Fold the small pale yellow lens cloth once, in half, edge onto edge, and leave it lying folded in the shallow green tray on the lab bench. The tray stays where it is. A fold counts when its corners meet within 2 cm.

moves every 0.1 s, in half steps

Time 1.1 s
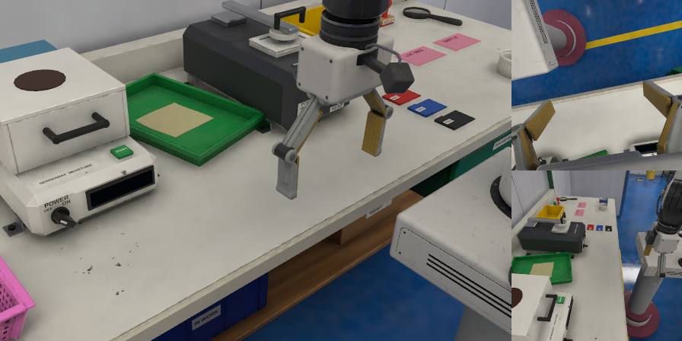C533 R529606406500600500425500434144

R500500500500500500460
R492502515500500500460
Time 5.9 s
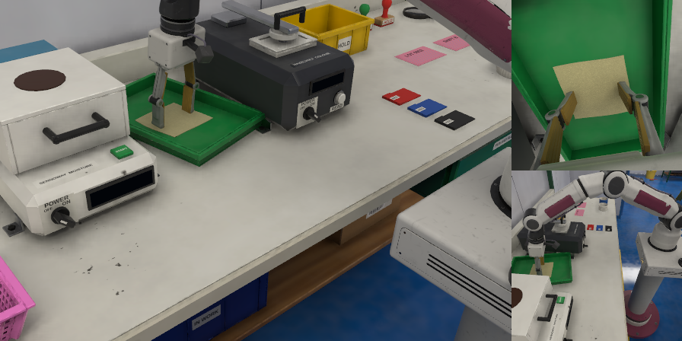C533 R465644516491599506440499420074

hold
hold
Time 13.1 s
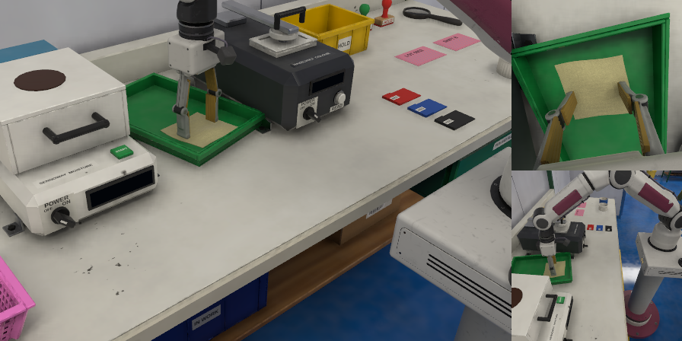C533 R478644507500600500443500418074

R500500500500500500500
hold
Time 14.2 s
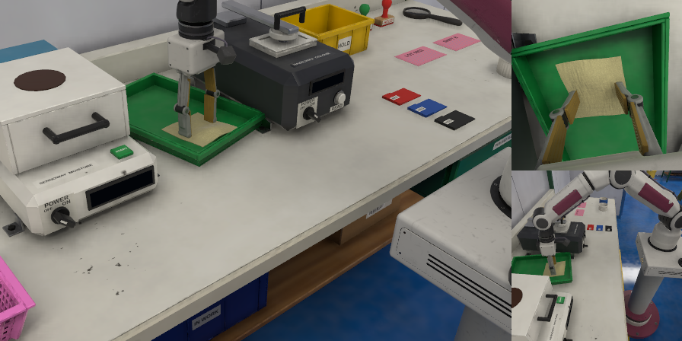C533 R478644507499600500442500418061

R500506498500502500490
hold
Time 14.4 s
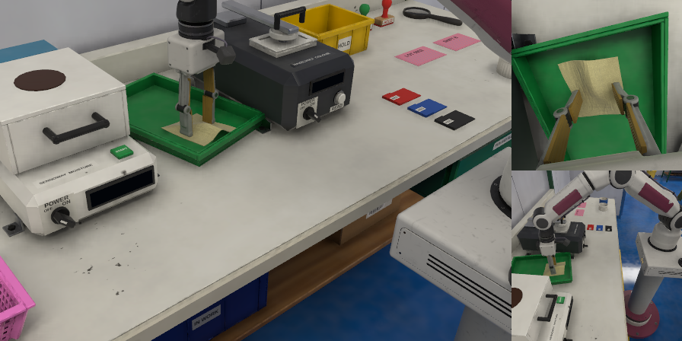C533 R478643507499600500442500419055

R502506500498502500494
hold
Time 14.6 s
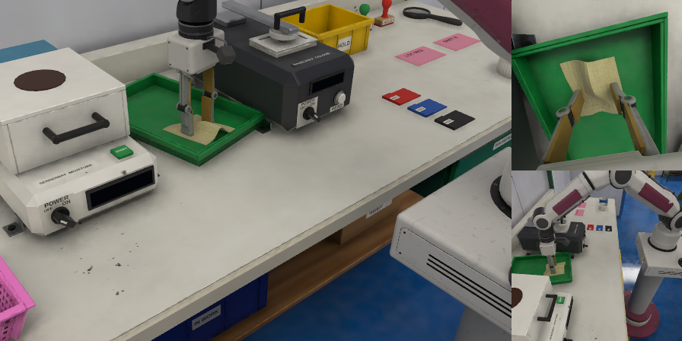C533 R478643507499600500442500419049

R502506500500502500496
hold
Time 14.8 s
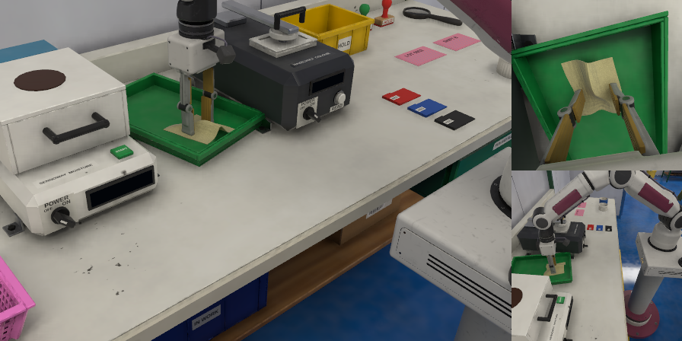C533 R478643507499600500441500419045

R500506498500500500495
hold
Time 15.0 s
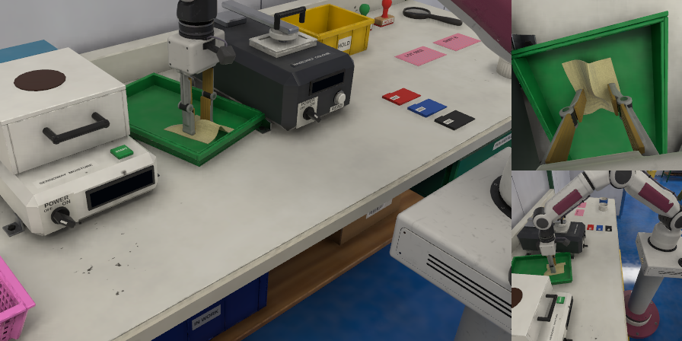C533 R478643507499600500441500419041

R500506498498502500495
hold
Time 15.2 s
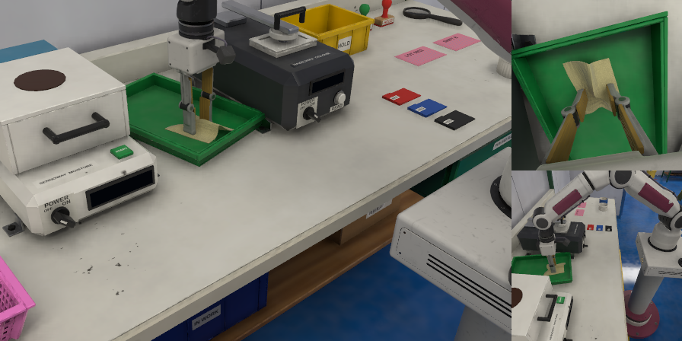C533 R478643507499600500441500419036

hold
hold
R500500500500500500500
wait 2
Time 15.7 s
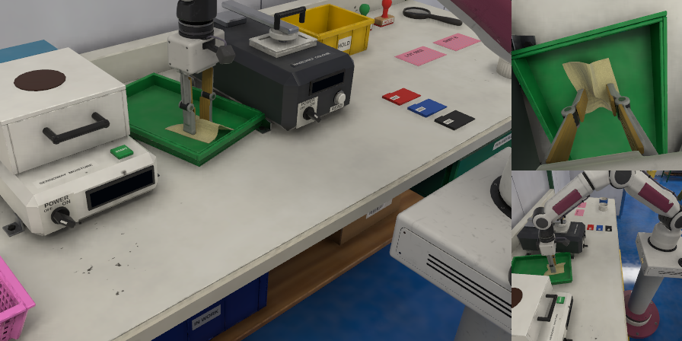C533 R478643507499600500441500419036

hold
R500504500500500500510
R500506500500500500520
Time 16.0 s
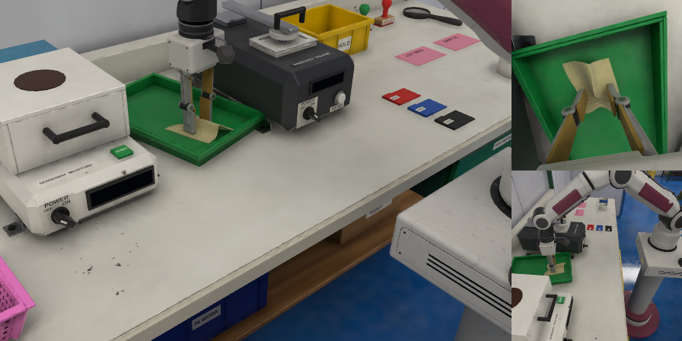C533 R478643507499600500441500420036

R502506499
R503506497500500498525
